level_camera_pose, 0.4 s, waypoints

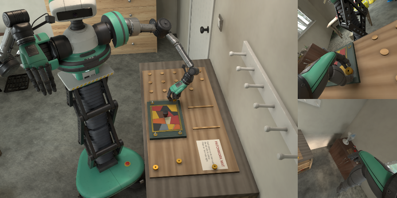R -374 628 824, 0 100 0, 54 0 -84, 96, tips 15 -12 123, 21 106 124, 4 106 125, -13 107 122, -28 104 102. L 116 1257 1427, -4 100 0, 94 4 34, 27, tips 16 -25 125, 25 -67 125, 6 -67 125, -10 -41 60, -21 -40 55. Base. Camera 1319, -2 66 75, 100 4 0
R406657456500600500554500416096t500500500i500500500m500500500r500500500l500500500 L529814607496600500594504534027t500500500i500500500m500500500r500500500l500500500 B500500500

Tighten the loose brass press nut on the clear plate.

R407657456 L529814606496600499594504535028t499500500m500499500r500499503l500501503
